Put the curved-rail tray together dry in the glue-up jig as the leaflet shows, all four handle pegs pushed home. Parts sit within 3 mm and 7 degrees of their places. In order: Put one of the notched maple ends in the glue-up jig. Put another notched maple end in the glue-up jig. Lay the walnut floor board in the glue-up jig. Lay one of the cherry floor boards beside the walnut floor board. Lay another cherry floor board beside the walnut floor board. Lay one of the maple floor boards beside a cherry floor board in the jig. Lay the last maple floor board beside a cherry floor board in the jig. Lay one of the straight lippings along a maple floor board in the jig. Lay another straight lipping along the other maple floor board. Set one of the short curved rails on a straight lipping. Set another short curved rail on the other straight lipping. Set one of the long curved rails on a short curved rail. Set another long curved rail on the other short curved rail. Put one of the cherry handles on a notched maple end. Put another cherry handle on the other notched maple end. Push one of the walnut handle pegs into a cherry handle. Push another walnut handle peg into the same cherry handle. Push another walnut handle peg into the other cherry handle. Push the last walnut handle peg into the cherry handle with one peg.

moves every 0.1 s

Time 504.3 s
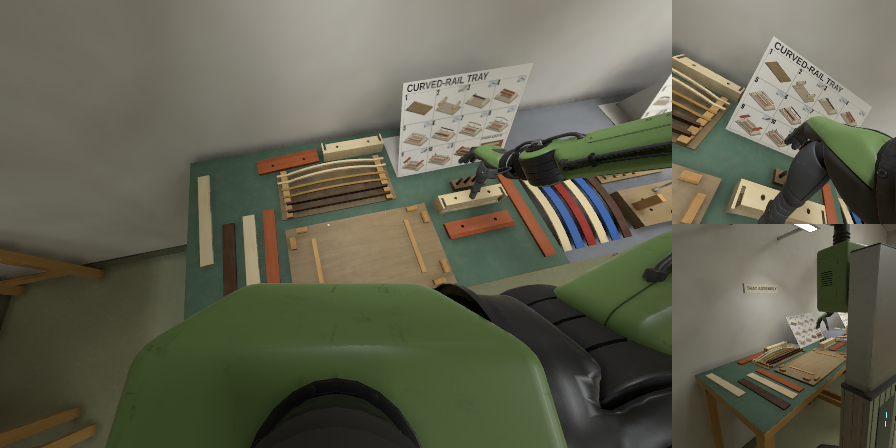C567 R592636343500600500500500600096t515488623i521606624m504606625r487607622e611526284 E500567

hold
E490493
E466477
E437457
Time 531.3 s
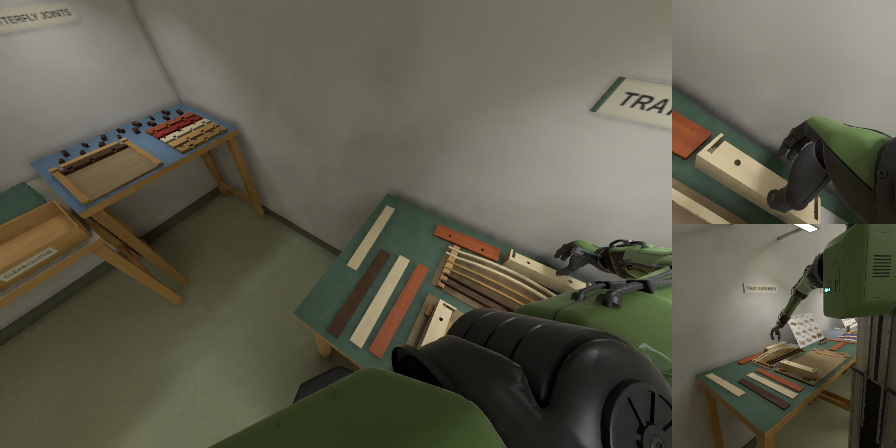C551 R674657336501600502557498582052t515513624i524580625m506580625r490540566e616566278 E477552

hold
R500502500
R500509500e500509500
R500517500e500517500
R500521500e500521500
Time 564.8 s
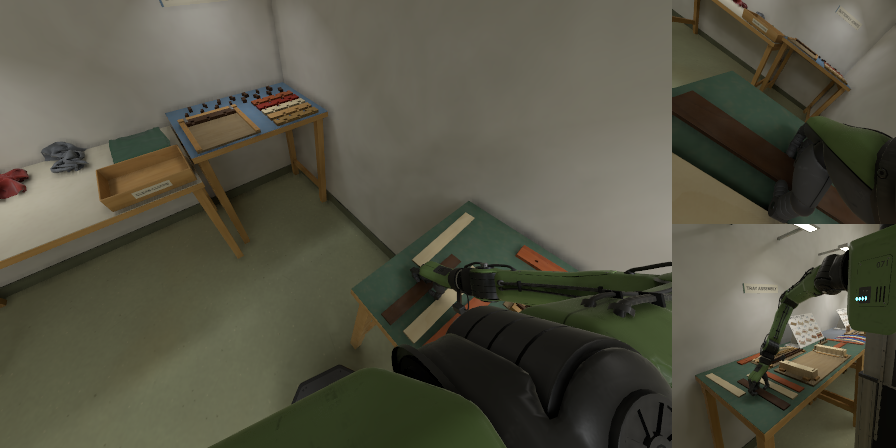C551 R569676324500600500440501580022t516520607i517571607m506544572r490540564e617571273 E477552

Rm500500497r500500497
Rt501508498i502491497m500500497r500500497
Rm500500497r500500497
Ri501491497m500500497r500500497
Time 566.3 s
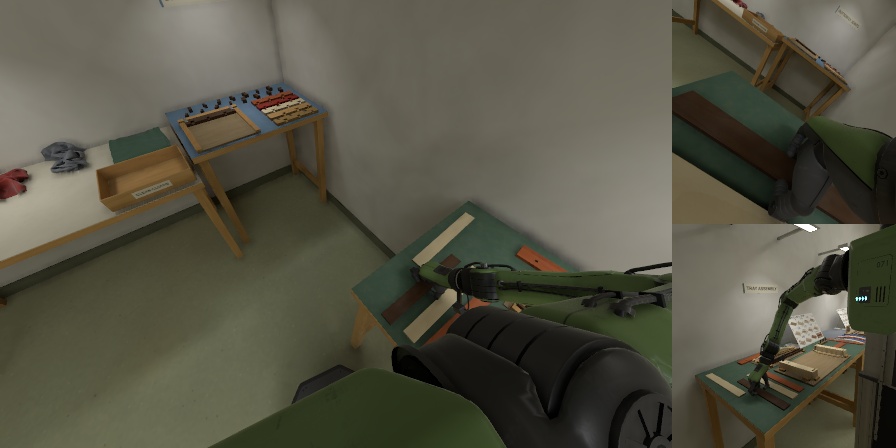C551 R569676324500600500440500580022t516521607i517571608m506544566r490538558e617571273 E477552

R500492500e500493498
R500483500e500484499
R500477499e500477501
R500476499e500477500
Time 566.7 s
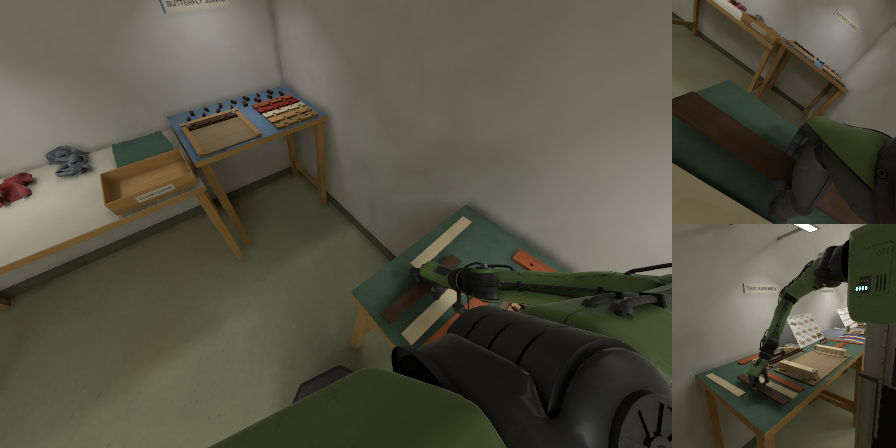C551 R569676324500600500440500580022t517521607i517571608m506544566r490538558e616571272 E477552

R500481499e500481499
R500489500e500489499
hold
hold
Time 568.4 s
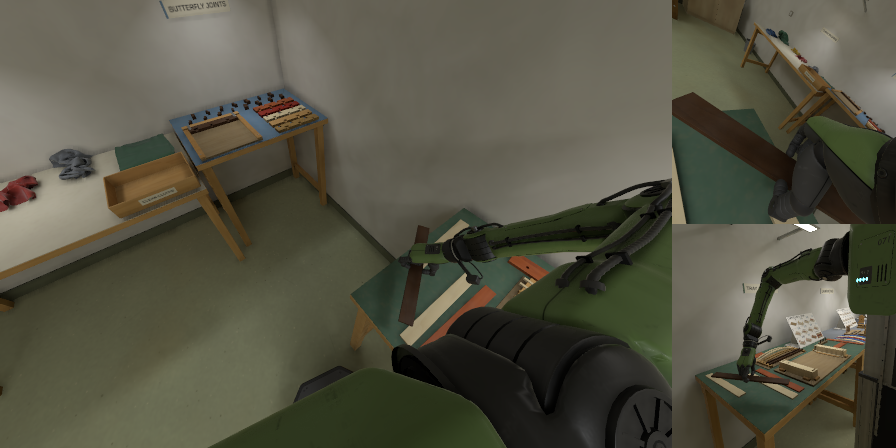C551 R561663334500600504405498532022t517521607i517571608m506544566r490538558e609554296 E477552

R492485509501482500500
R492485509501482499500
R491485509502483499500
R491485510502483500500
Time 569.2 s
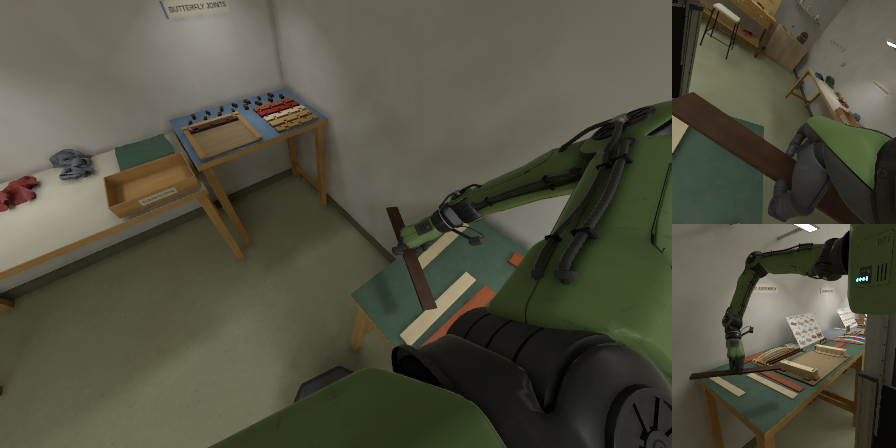C551 R553651342497600508402499479022t517521607i517571608m506544566r490538558e594541314 E477552

R491484510501483500500
R491484509501483500500
R492485509501483500500
R494489507501487500500
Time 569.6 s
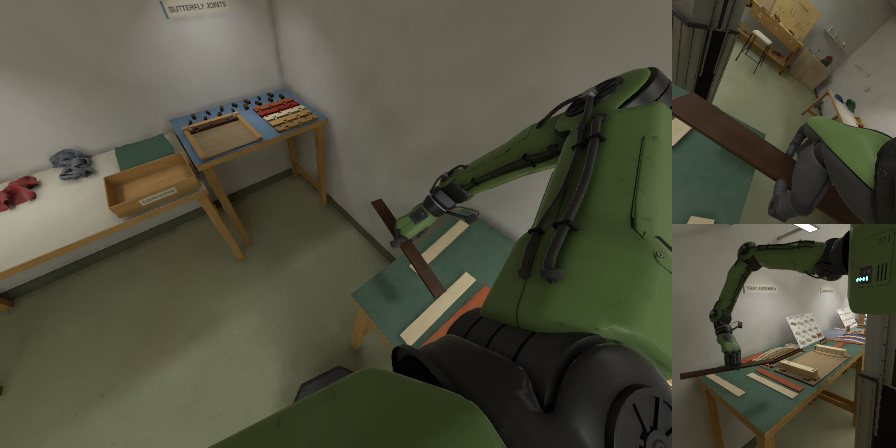C551 R550644346495600508411500454022t517521607i517571608m506544566r490538558e585536320 E477552

R496494505501492500500
R498497502
R500499500500499500500
hold
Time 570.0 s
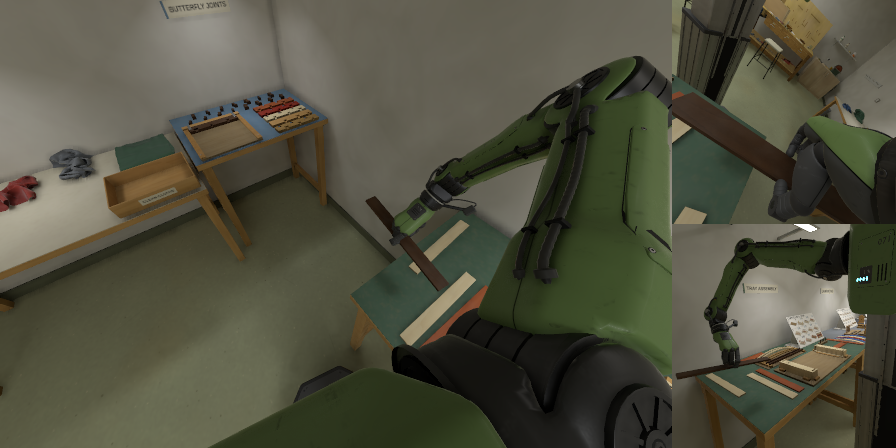C551 R549642348495599509415500448022t517521607i517571608m506544566r490538558e583534322 E477552

hold
B500500501
B500500509
B500500523
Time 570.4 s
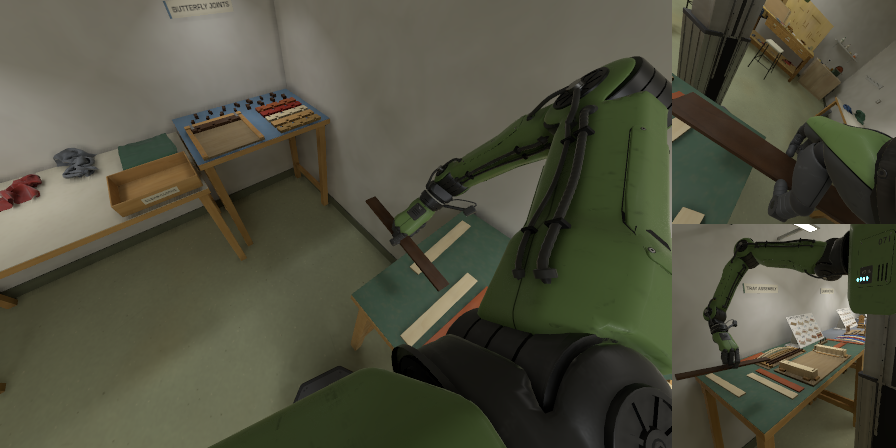C551 R549642348495599509415500448022t517521607i517571607m506544566r490538558e583534321 E477552

B500500539
R497499501 B500500553
B500500563
B500500569
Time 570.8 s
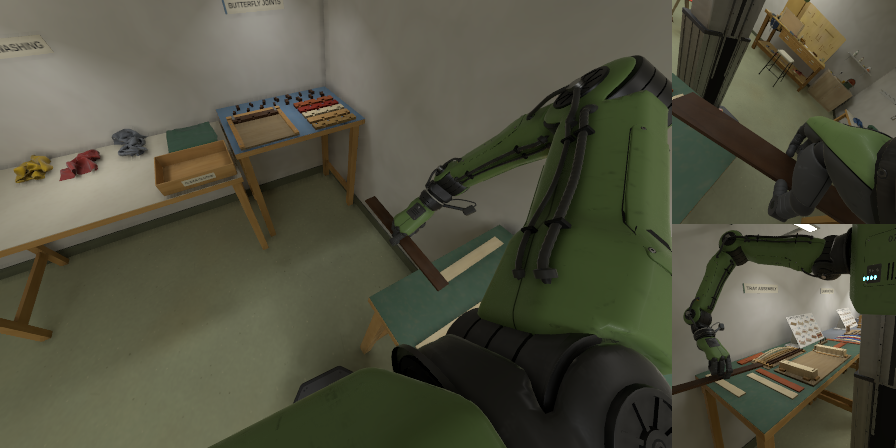C551 R548642348495599509415500448022t517521607i517571607m506544566r490538558e585534320 E477552

B500500570
B500500567
B500500559
B500500548
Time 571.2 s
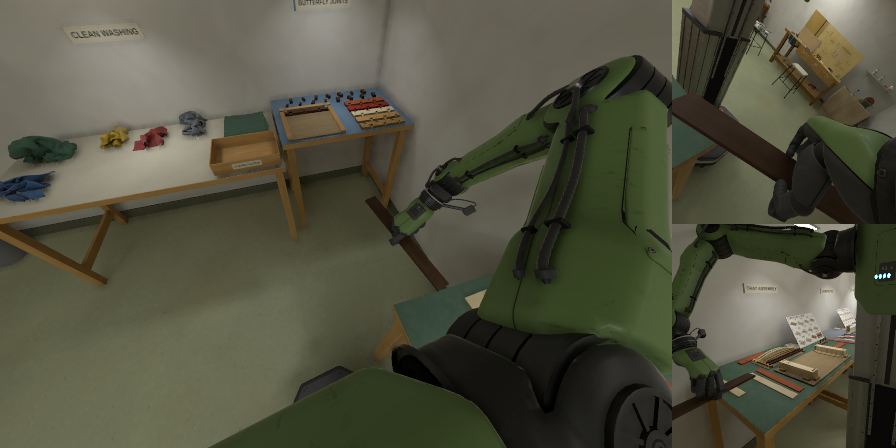C551 R549642348495599509415500448022t517521607i517571607m506544566r490538558e584534320 E477552

B500500534
B500500517
R501500499 B498500504
R502500499 B493500497
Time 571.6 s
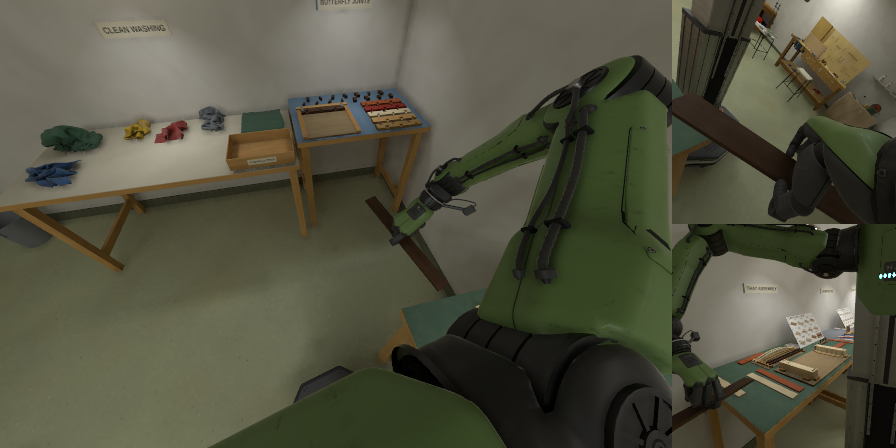C551 R549642347495599509415500448022t517521607i517571607m506544566r490538558e582534322 E477552

B485500494
B478500492
B471500490
B464500488
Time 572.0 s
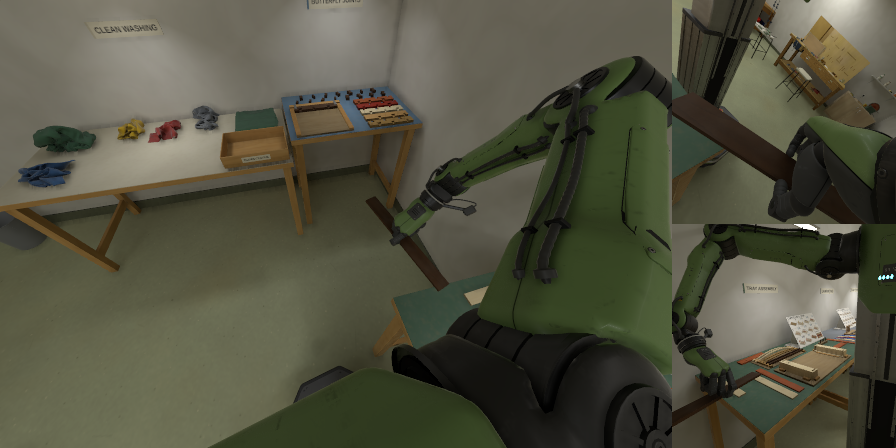C551 R549642348495599509415500448022t517521607i517571607m506544566r490538558e581534324 E477552

B457501487
B451501485
B446501484
B441501483
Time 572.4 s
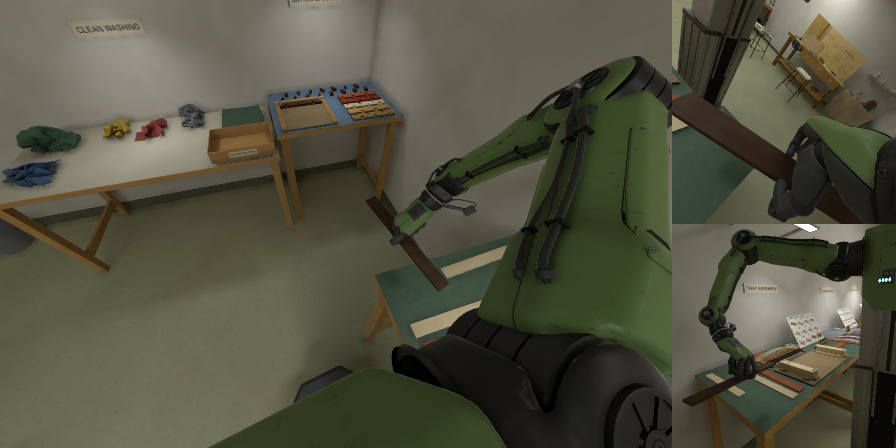C551 R549642348495599509415500448022t517521607i517571607m506544566r490538558e580534325 E477552

B437501482
B434501481
B431501479
B429501478
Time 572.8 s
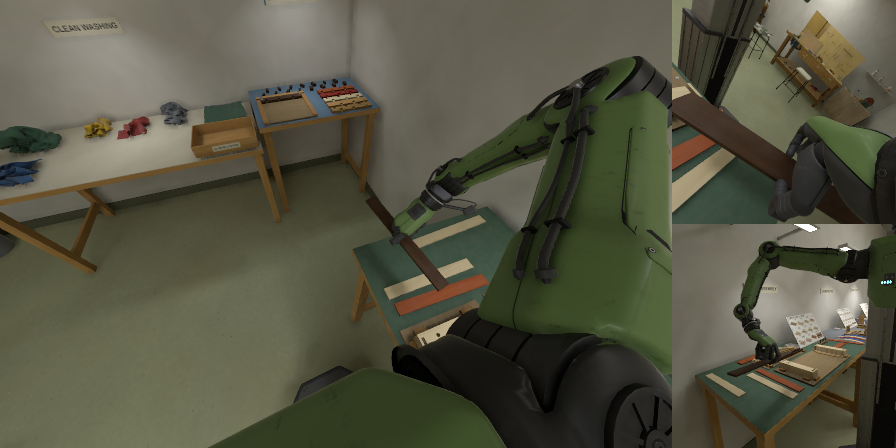C551 R549642348495599509415500448022t517521607i517571607m506544566r490538558e580534326 E477552

B428502478
B427502478
R500500500 B428502479
B429501480
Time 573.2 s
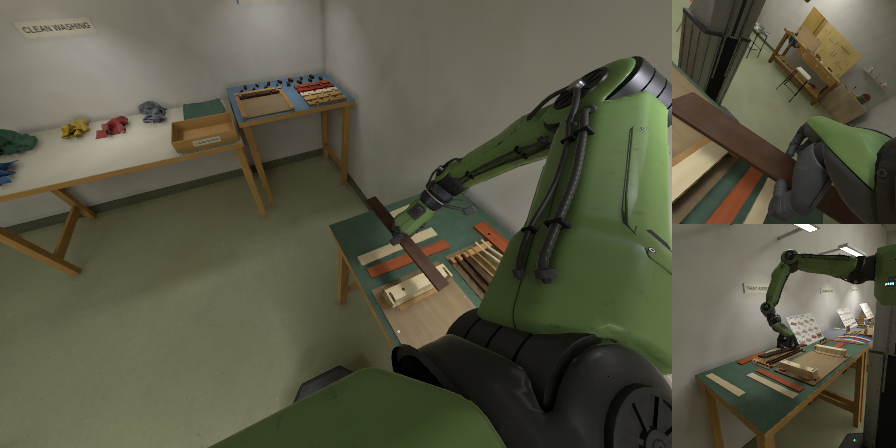C551 R549642348495599509415500448022t517521607i517571607m506544566r490538558e580534326 E477552

B431501480
B434501480
B437501480
B441501482
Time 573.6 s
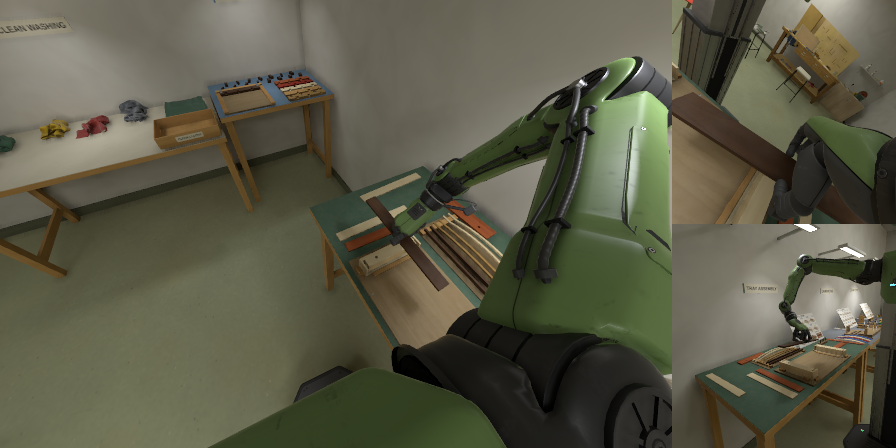C551 R549642348495599509415500448022t517521607i517571607m506544566r490538558e580534326 E477552

B446501484
R498500501 B452501486
B457501488
B464501489
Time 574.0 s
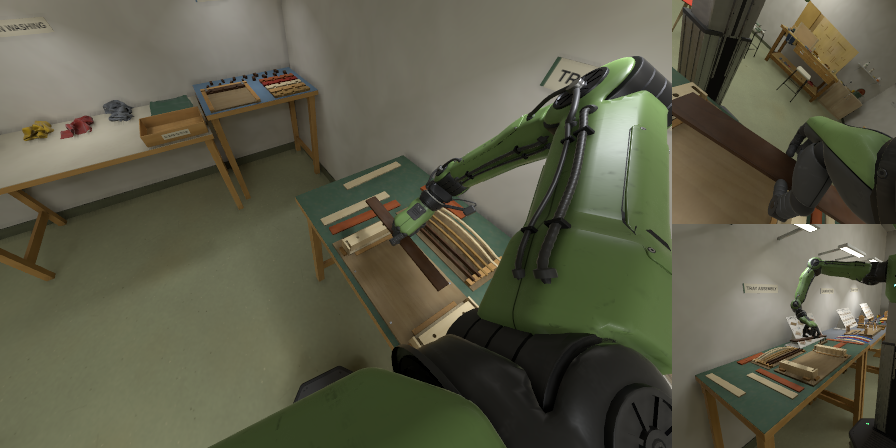C551 R549642348495599509415500448022t517521607i517571607m506544566r490538558e582534322 E477552

R499500501 B471501492
B478500495
B485500497
B492500497
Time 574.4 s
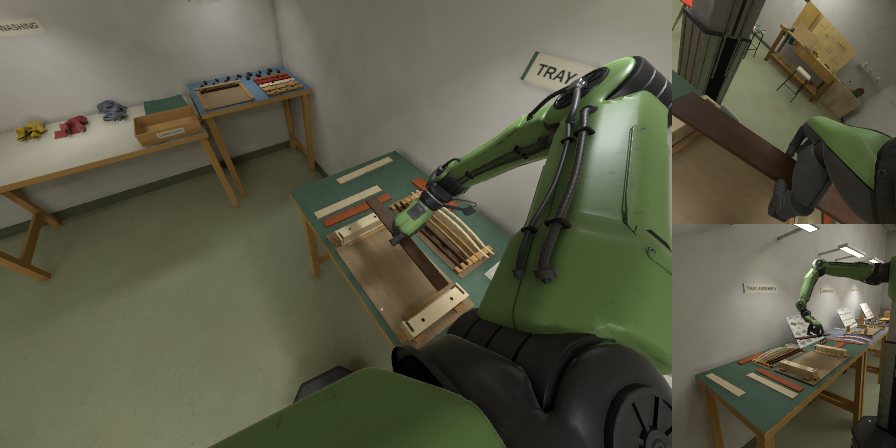C551 R549642348495599509415500448022t517521607i517571607m506544566r490538558e582534323 E477552

hold
hold
hold
hold
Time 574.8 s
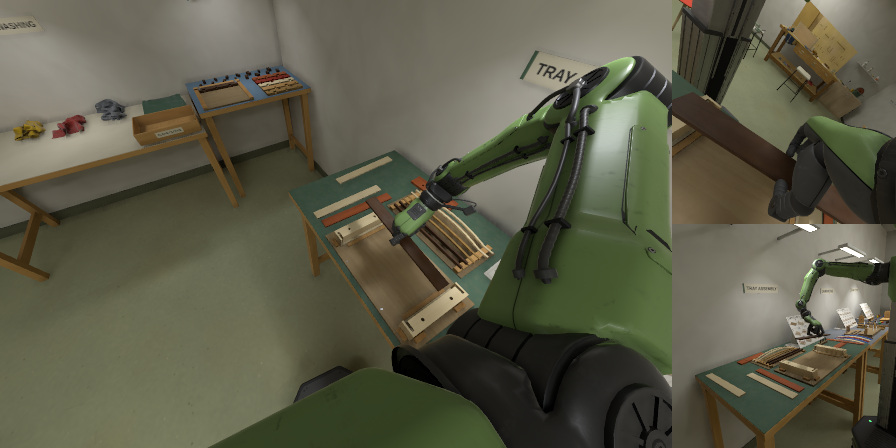C551 R549642348495599509415500448022t517521607i517571607m506544566r490538558e582534322 E477552

hold
R500499499499500500500
R500499499498499499500
R500499499498499499500
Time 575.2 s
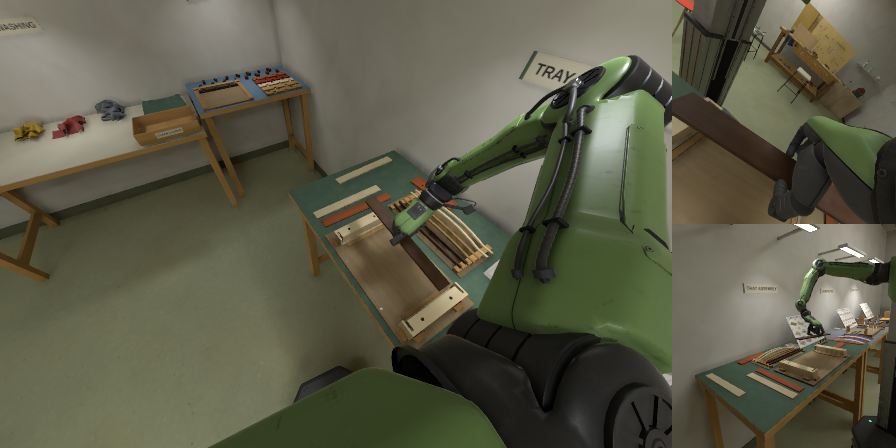C551 R549642347495600507415500447022t517521607i517571607m506544566r490538558e582534322 E477552

R499499499
hold
R500499499500500500500
hold
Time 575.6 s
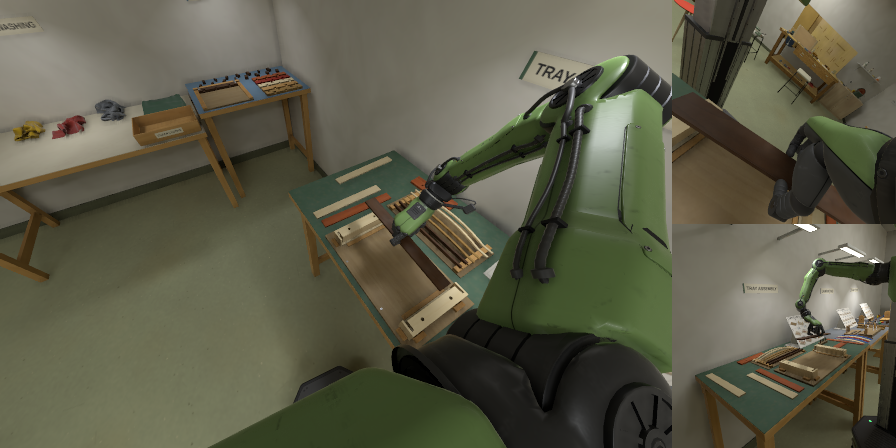C551 R549642347495600506415500447022t517521607i517571607m506544566r490538558e581534323 E477552

hold
hold
hold
R499501500500500499500
R499502501501500498500
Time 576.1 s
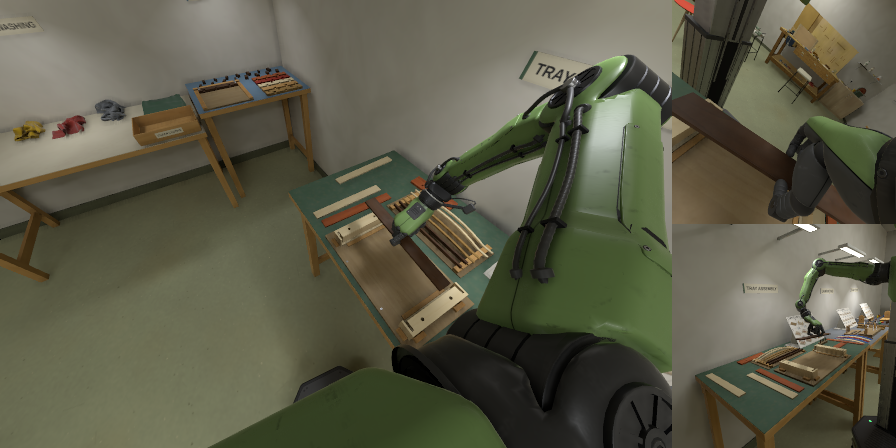C551 R549642347496600506415500447022t517521607i517571607m506544566r490538558e581534323 E477552

R499502501
R500502501
hold
hold
R500500500500500500500
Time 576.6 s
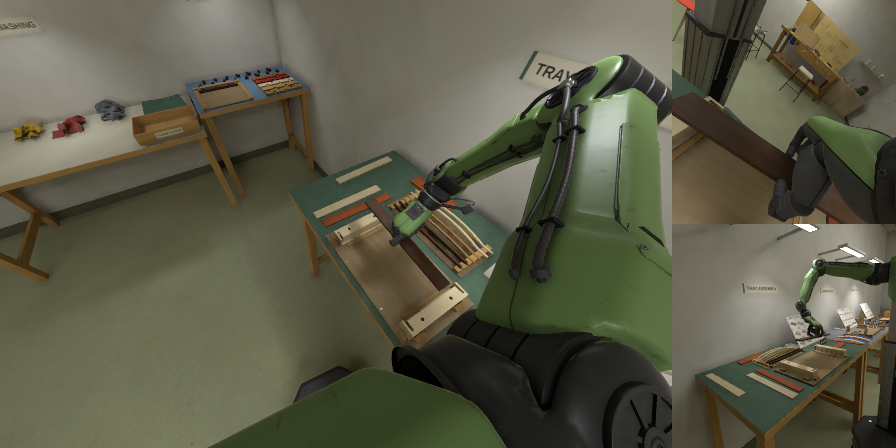C551 R549643348497600507415502447022t517521607i517571607m506544566r490538558e580534323 E477552

hold
hold
R500503500e500504500
R500510500e500510500
R499517500e500517500
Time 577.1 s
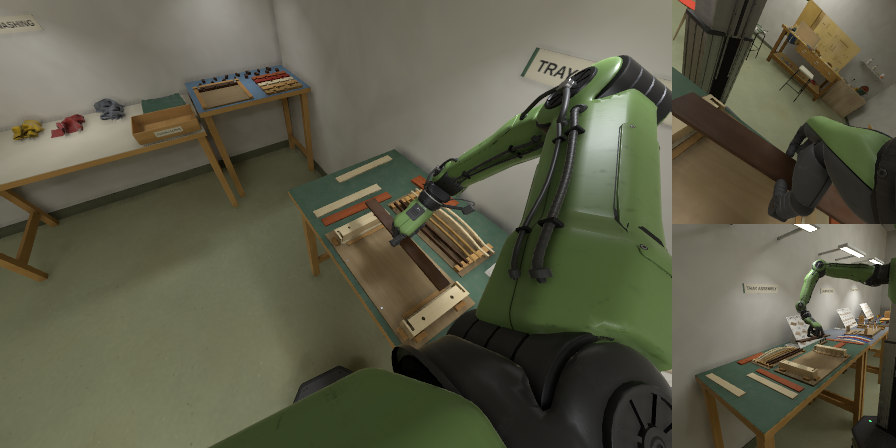C551 R549643348497600507415502447022t517521607i517571607m506544566r490538558e581533323 E477551

R499523500e499521500
R499527501e499523501
R500528501e499523501
R499526501e499523501
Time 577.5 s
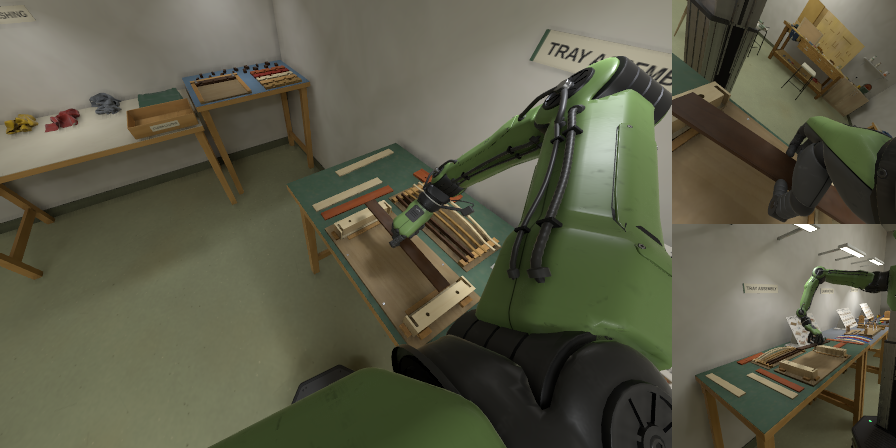C551 R549644347498600508415503447022t517521607i517571607m506544566r490538558e580535323 E477552

R499523501e500522500
R499522501e500522500
R499524501e500522500
R499525501e500522500
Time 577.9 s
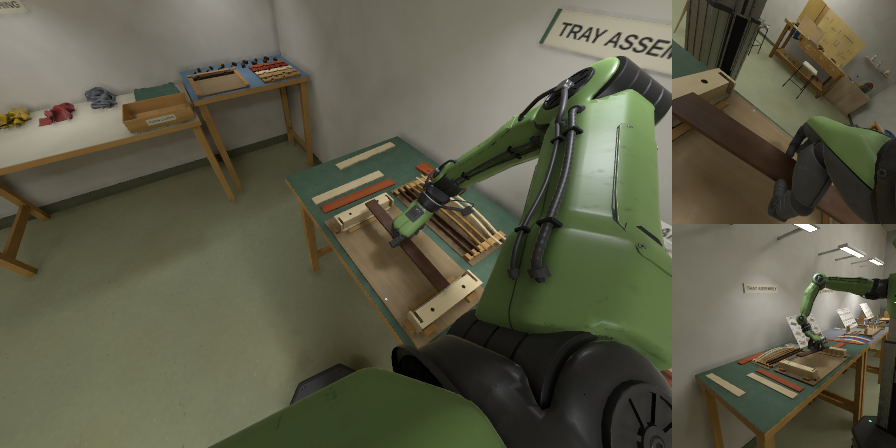C551 R549644347498600508415503447022t517521607i517571607m506544566r490538558e580533323 E477552

R499524501e500522500
R499521501e500521500
R499517501e501520499
R499510501e501513499
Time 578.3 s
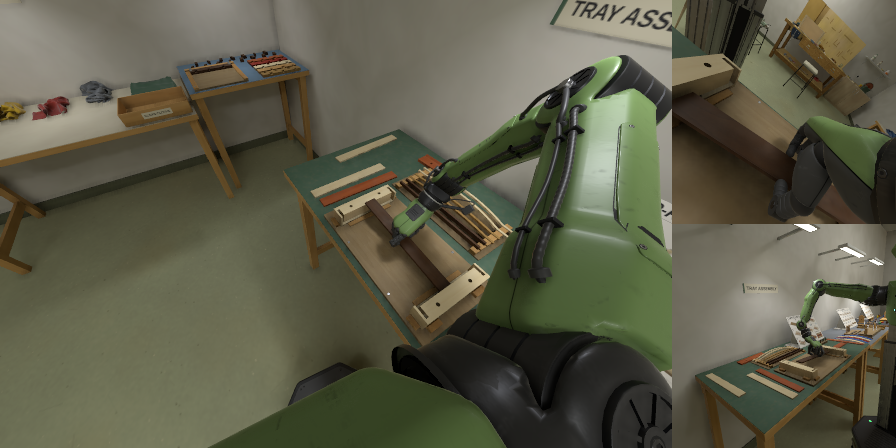C551 R549643348497600507415502447022t517521607i517571608m506544566r490538558e580533323 E477552

hold
hold
hold
hold
hold
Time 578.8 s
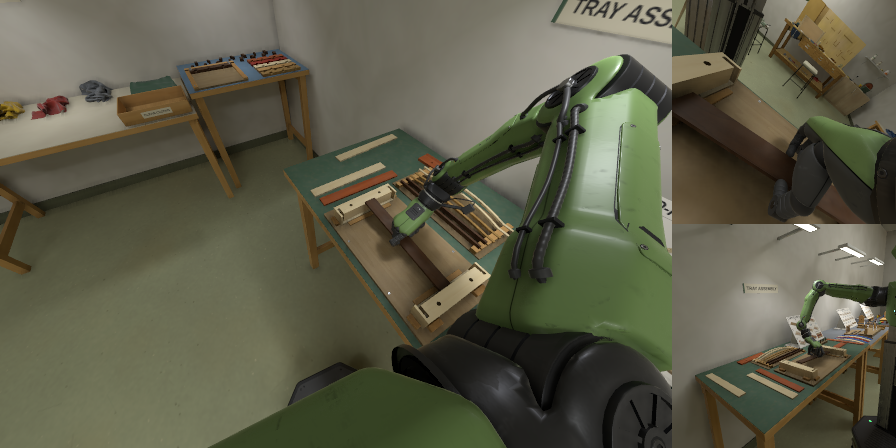C551 R549643348497600507415502447022t517521607i517571607m506544566r490538558e581534323 E477552

R501502499500500499500
R501504498
R501503499
R501502499
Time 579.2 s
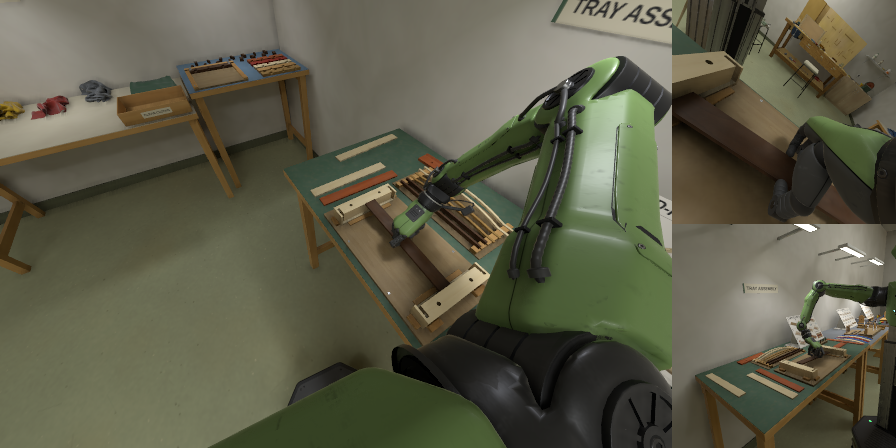C551 R549644347498600507415502447022t517521607i517571607m506544566r490538558e580535323 E477552

hold
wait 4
R499500500
hold
hold
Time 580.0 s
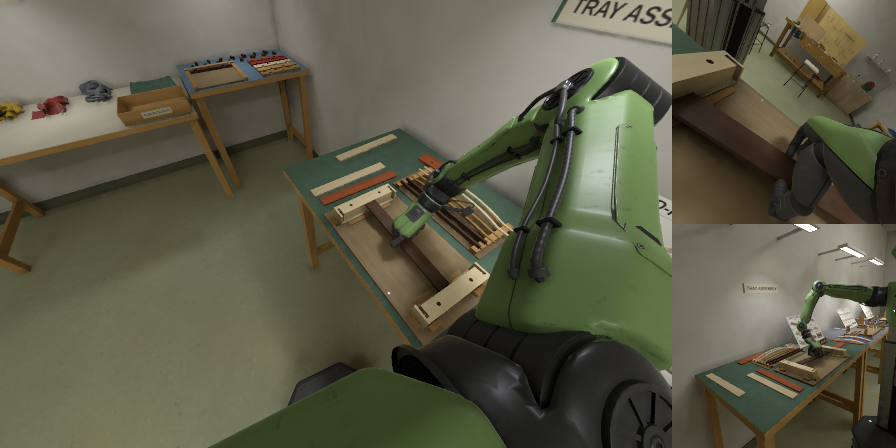C551 R549645347498600507415503447022t517521607i517571607m506544566r490538558e580535323 E477552

hold
R499502500
R499507500e500507500
R500512500e499512500
R500513501e499512500
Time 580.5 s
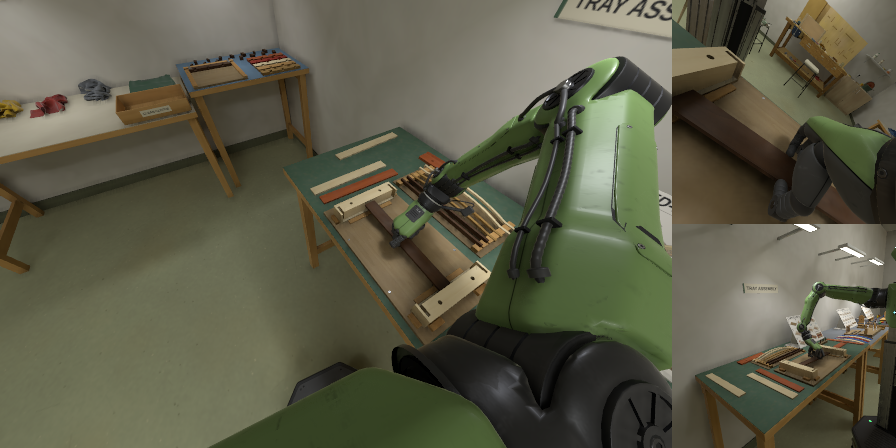C551 R549644347498600507415503447022t517521607i517571607m506544566r490538558e580535323 E477552

R500508500
hold
hold
hold
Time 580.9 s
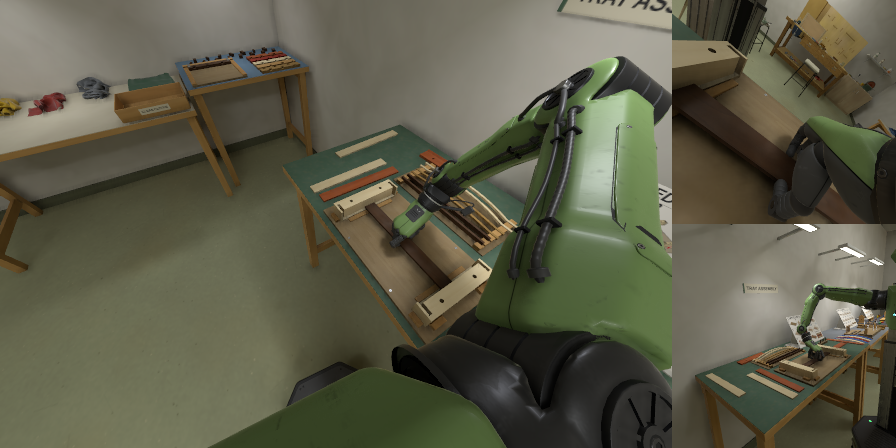C551 R549644347498600507415503447022t517521607i517571607m506544566r490538558e580535323 E477552

hold
Rt500504499i501495499
Rt500501500i500499500
Rt500499500i500501500
Rt499497500i499503500
Rt498496500i499504500
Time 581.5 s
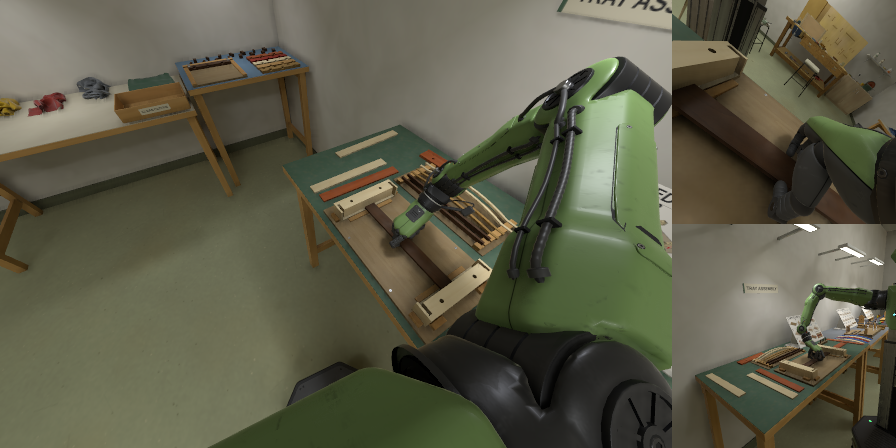C551 R549644347498600507415503447025t516518607i516573608m506544566r490538558e580535323 E477552

Rt498495501i499505500m500500501r500500501
Rt500498500m500500504r500501504
Rm500500506r500502506
Rm500500506
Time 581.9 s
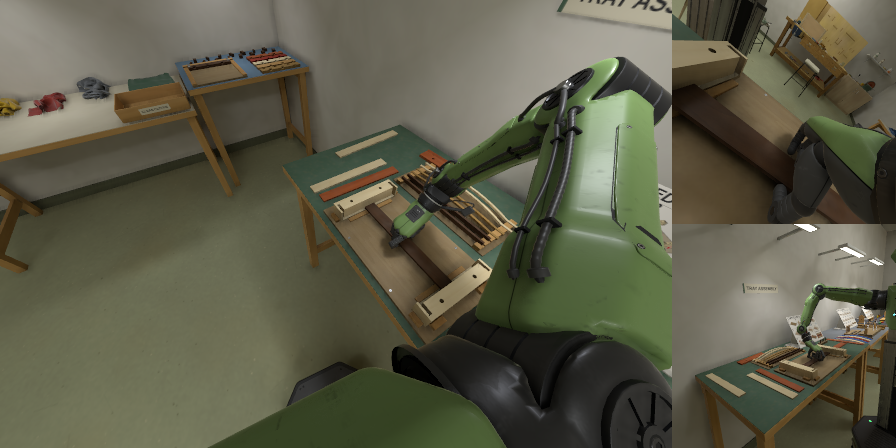C551 R549644347498600507415503447030t515515607i516577608m506544570r490539562e580535323 E477552

Rr500501503
Rm500500502
Rr500500501
hold
R500499500
R500493500e499493500
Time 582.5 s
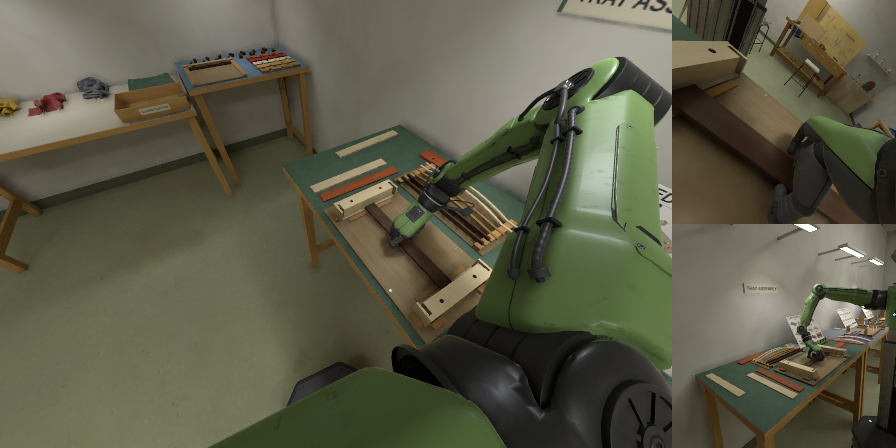C551 R549644347498600507415502447030t516516607i516577608m506544574r490540565e580535323 E477552

R500485500e499484500
R499477500e500479500
R499473499e500477499
R500473499e500477499
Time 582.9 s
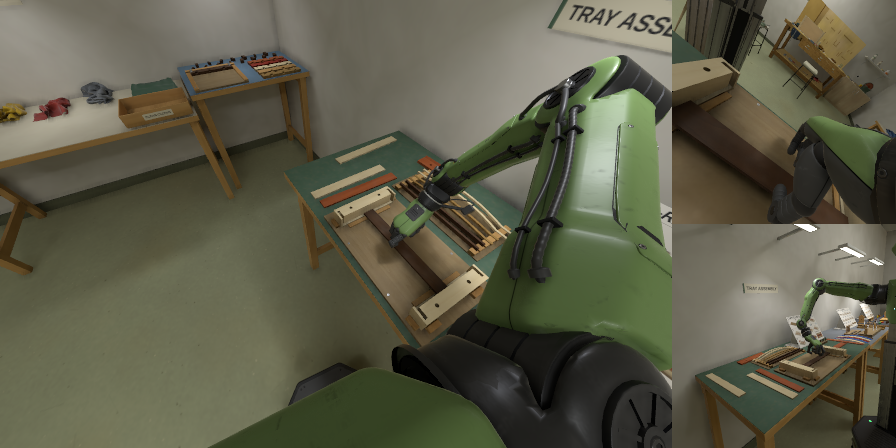C551 R549643347498600507415502447030t516516607i516577608m506544574r490540565e580536323 E477552

R501476499e500478500
R501480499e500479500
R500487499e499484501
Re499493501
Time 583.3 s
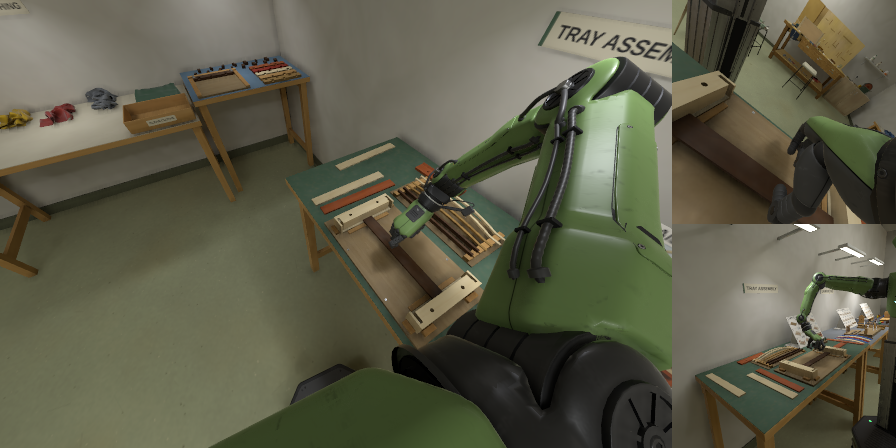C551 R549644347498600507415502447030t516516607i516577608m506544574r490540565e580535323 E477551

R500500500500500499500
R500501501
hold
hold
B500500499
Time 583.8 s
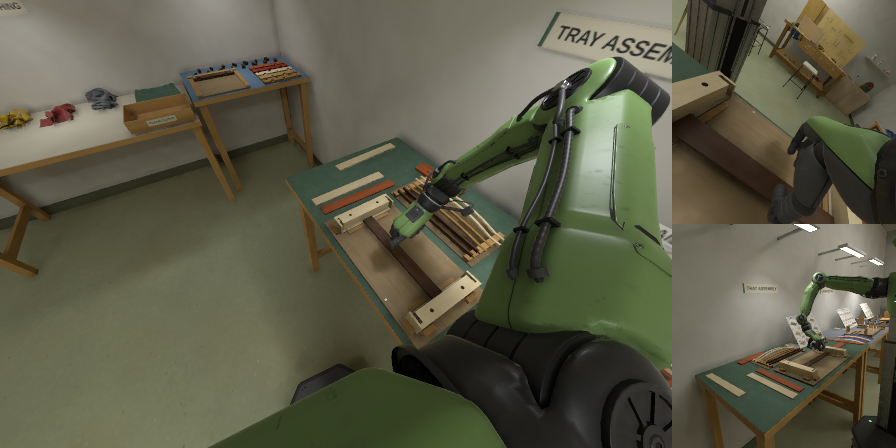C551 R549645347499600507415503447030t516516607i516577608m506544574r490540565e580535324 E477552

B499500493
B498500483
B497500472
R501500499 B496500462
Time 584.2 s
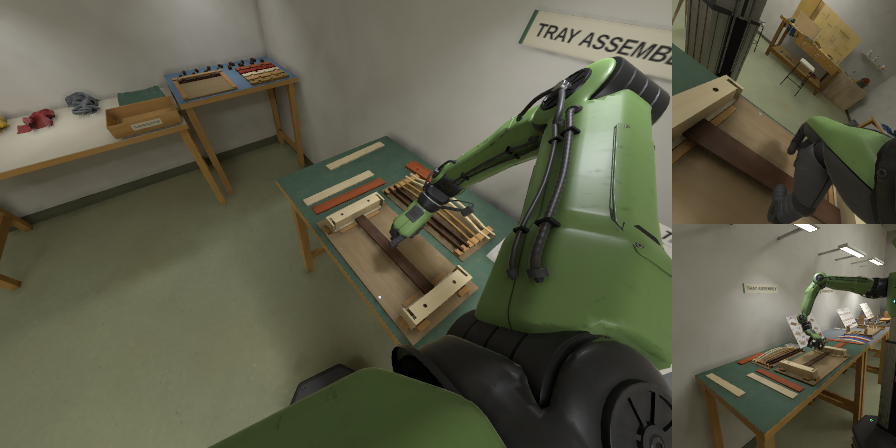C551 R549645347499600507415503447030t516516607i516577608m506544574r490540565e579535325 E477552

B495500453
R501500500500501500500 B494500446
B494500439
B493500433
